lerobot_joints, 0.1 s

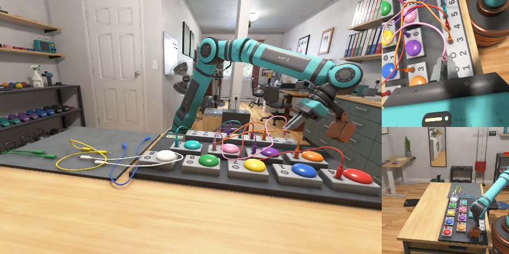R joints -67 20 85 -22 105 -35, 397 600 103, 14 -60 -79, -97 -22 0, 10. Base. Camera 1115 511 289, -89 -35 -29, -38 92 3
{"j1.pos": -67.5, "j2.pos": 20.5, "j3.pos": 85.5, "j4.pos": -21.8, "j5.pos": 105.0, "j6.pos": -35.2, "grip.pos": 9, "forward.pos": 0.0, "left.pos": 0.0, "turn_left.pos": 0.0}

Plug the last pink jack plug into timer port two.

{"j1.pos": -67.9, "j2.pos": 18.9, "j3.pos": 89.0, "j4.pos": -21.4, "j5.pos": 104.1, "j6.pos": -34.3, "grip.pos": 0, "forward.pos": 0.0, "left.pos": -0.2, "turn_left.pos": 0.0}
